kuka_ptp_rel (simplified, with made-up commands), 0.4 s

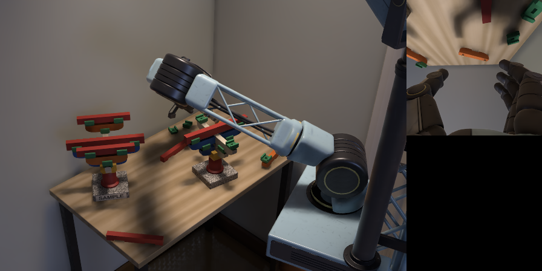R joints -16 65 -57 91 10 44 -2, 682 -415 144, -27 -62 -73, 91 -41 2, 110, tips 0 -71 176, 30 62 178, 0 62 178, -30 62 178. Torso joints 470. Camera -102 1185 1226, 36 -74 -56, -89 -45 1

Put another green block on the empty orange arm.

PTP_REL {A1 4.78, A2 -12.34, A3 9.41, A4 8.65, A5 -0.08, A6 -15.82, A7 -21.23}
GRIP(79.8)
SET_thumb({thumb_x 0.0, thumb_y 10.6, thumb_z 0.3})
SET_index({index_x 0.0, index_y -13.7, index_z -0.1})
SET_middle({middle_x 0.0, middle_y -13.8, middle_z -0.1})
SET_ring({ring_x 0.0, ring_y -13.3, ring_z -0.1})
